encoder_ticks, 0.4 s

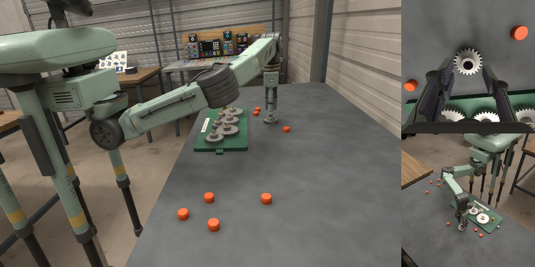R joints 9 108 -85 74 -74 100 -106, 737 294 63, 0 0 -100, -12 -99 0, 47. Torso joints 566. Base. Camera 639 -640 387, -19 89 -41, 98 16 -11
2151,3276,1083,2889,1209,3182,841,47,566,0,0,2048

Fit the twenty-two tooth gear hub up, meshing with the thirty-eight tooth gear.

2153,3274,1081,2894,1206,3177,843,47,566,0,0,2048
